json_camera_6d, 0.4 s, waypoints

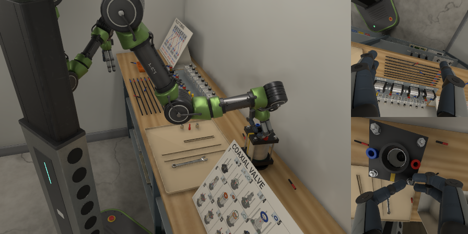R 342 70 1224, 11 82 56, 47 46 -76, 12, tips 0 -15 130, 12 14 131, -12 15 131. L -365 -286 1599, -1 83 55, -44 -50 75, 126, tips 0 75 145, 12 -74 147, -12 -74 147. Base. Camera 1780, 1 -83 -55
{"right": {"position": [0.342, 0.070, 1.224], "rotation": [0.878, -0.348, 0.330, 0.466, 0.458, -0.757], "gripper": 0.012, "thumb": [0.000, -0.015, 0.130], "index": [0.012, 0.014, 0.131], "middle": [-0.012, 0.015, 0.131]}, "left": {"position": [-0.365, -0.286, 1.599], "rotation": [-0.899, 0.238, -0.368, -0.438, -0.498, 0.749], "gripper": 0.126, "thumb": [0.000, 0.075, 0.145], "index": [0.012, -0.074, 0.147], "middle": [-0.012, -0.074, 0.147]}, "base": [0.000, 0.000, 0.000]}

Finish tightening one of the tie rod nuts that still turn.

{"right": {"position": [0.340, 0.075, 1.222], "rotation": [0.999, -0.026, 0.047, 0.053, 0.545, -0.836], "gripper": 0.013, "thumb": [0.000, -0.015, 0.130], "index": [0.012, 0.014, 0.130], "middle": [-0.012, 0.015, 0.131]}, "left": {"position": [-0.365, -0.286, 1.599], "rotation": [-0.899, 0.237, -0.368, -0.438, -0.498, 0.748], "gripper": 0.126, "thumb": [0.000, 0.075, 0.145], "index": [0.012, -0.074, 0.147], "middle": [-0.012, -0.074, 0.147]}, "base": [0.000, 0.000, 0.000]}
